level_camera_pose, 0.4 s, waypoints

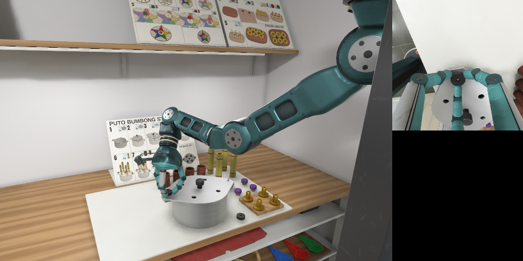R -85 445 789, 0 100 0, 23 0 97, 28, tips 0 -23 152, 19 11 152, -19 11 151. Base. Camera 573, 1 28 96, 100 -2 0
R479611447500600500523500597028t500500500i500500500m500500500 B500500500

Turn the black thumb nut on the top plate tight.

R479611447501600500588500548009t500511496i487492494m514492493
